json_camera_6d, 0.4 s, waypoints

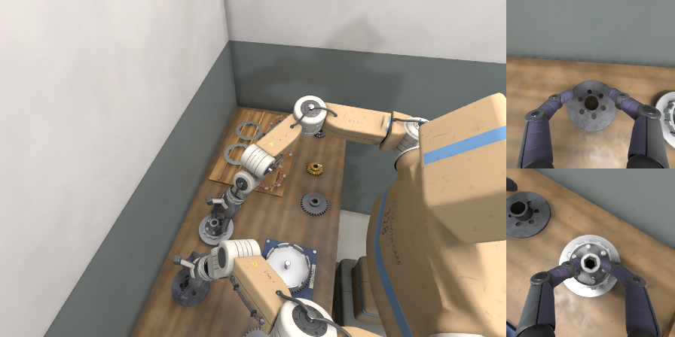R -128 184 927, -48 65 59, -27 -75 60, 23, tips 0 -20 145, 0 20 146. L -204 316 794, -60 42 68, 14 -79 60, 54, tips 0 36 146, 0 -35 147. Base. Camera 896, -5 -61 -79
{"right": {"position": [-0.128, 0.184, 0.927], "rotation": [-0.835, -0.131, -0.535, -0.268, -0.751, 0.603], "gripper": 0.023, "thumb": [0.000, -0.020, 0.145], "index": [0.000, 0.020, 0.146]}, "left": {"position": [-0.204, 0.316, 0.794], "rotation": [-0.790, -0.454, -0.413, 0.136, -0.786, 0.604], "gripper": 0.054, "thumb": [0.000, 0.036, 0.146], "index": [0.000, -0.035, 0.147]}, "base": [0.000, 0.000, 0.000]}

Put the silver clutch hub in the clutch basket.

{"right": {"position": [-0.012, 0.190, 0.817], "rotation": [-0.638, 0.138, -0.758, -0.684, -0.554, 0.475], "gripper": 0.009, "thumb": [0.000, 0.002, 0.136], "index": [0.000, -0.013, 0.130]}, "left": {"position": [-0.204, 0.316, 0.794], "rotation": [-0.790, -0.454, -0.413, 0.136, -0.785, 0.604], "gripper": 0.054, "thumb": [0.000, 0.035, 0.146], "index": [0.000, -0.036, 0.147]}, "base": [0.000, 0.000, 0.000]}
